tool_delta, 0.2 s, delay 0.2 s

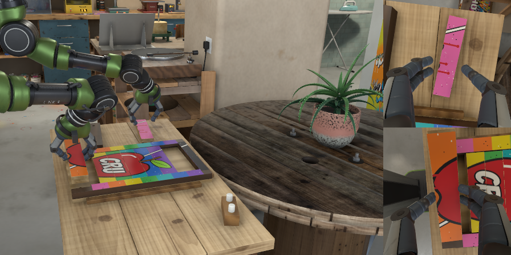R -317 500 1063, -13 90 42, 94 -3 35, 38, tips 0 -27 144, 12 28 146, -12 28 146. L -160 512 1416, -17 92 35, 93 3 37, 53, tips 0 36 146, 12 -34 147, -12 -34 147. Base. Camera 1356, 1 36 93, 100 -3 0

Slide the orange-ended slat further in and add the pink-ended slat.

R491498514495496500485t500531487i500471489m500472490 L490501523499493505499t500500500i500501500m500500500 B500500500
